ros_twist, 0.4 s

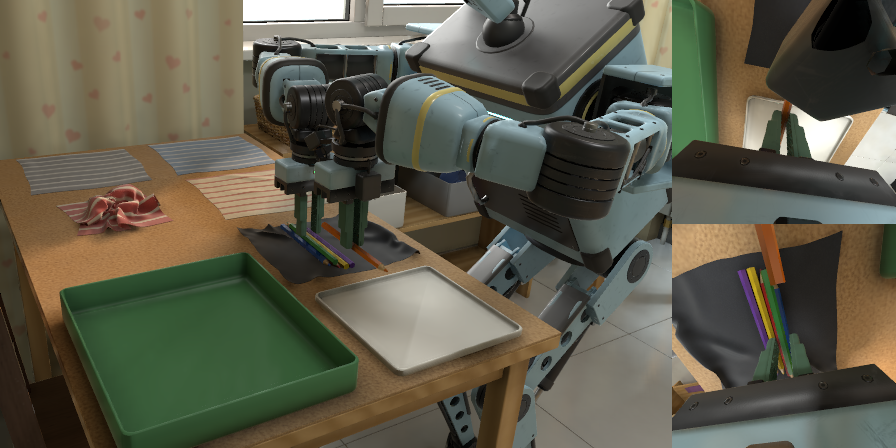R 491 -58 43, 0 1 -100, 100 -2 0, 18. L 506 96 88, -1 1 -100, -100 1 1, 10. Base. Camera 1028 847 506, -50 -77 -40, -85 53 5

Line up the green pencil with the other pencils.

right_twist: {linear: {x: 0.038, y: -0.114, z: 0.025}, angular: {x: 0.00, y: 0.00, z: 0.00}}
right_gripper: {position: 0.028}
left_twist: {linear: {x: 0.000, y: 0.000, z: 0.000}, angular: {x: 0.00, y: 0.00, z: 0.00}}
left_gripper: {position: 0.007}
cmd_vel: {linear: {x: 0.000, y: 0.000}, angular: {z: 0.000}}
